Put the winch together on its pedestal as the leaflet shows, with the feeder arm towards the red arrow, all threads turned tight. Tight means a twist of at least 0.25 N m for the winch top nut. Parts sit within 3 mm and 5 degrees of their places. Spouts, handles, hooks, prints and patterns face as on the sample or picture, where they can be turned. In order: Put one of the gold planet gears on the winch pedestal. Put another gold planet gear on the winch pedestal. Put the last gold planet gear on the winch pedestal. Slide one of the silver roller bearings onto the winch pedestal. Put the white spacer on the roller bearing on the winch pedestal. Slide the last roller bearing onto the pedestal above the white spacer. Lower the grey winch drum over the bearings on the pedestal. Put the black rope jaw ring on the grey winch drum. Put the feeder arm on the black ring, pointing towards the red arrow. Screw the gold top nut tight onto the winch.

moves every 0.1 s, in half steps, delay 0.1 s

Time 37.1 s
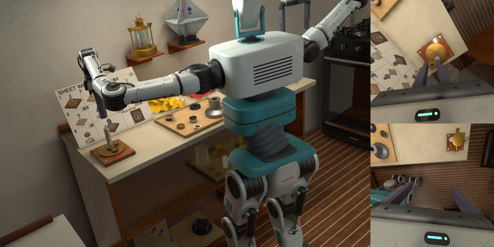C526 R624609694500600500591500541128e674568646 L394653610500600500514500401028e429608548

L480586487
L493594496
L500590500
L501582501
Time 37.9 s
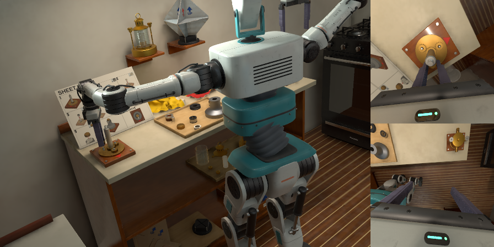C526 R624609695500600500591500541128e674568646 L388683606500600500514500401028e431610544

hold
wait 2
L501508499
L501520499
L501524499
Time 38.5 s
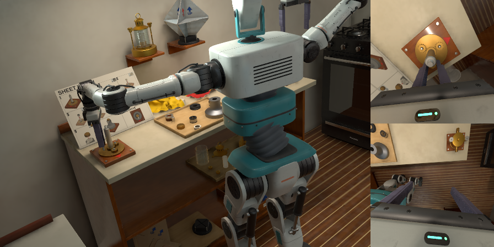C526 R624609695500600500591500541128e674568646 L388685606500600500514500401028e431610544

L500520500
L500518500
L501516501
L501510501
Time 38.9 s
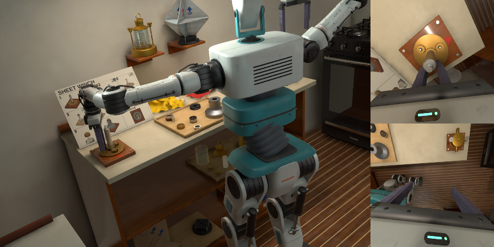C526 R624609695500600500591500541128e674568646 L388689606500600500514500401028e430611544

hold
hold
L500500500501502499513
hold
